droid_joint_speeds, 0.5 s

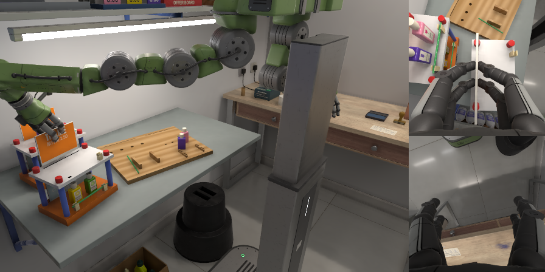R joints 100 -20 74 55 124 142 38, 10 -590 127, 0 0 -100, 97 -24 0, 126, tips 18 -74 147, 18 74 147, -18 74 147, -18 -74 147. L joints 53 70 7 18 139 154 79, 485 586 251, 9 -49 -86, -98 -19 0, 0, tips 18 6 146, 18 -7 146, -18 -7 146, -18 6 146. Torso joints 847. Base. Camera -437 958 677, 57 -70 -44, -77 -64 2

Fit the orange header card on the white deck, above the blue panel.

[0.00, 0.00, 0.00, 0.00, 0.00, 0.00, 0.00, 0.00, 0.000, 0.000, 0.000, 0.000, 0.000, 0.000, 0.000, 0.000, 0.000, 0.000, 0.000, 0.000, -0.01, -0.16, 0.21, 0.01, -0.06, 0.06, -0.03, 1.00, 0.000, 0.000, 0.000, 0.000, 0.000, 0.000, 0.000, 0.000, 0.000, 0.000, 0.000, 0.000, 0.000, 0.000, 0.000, 0.000]
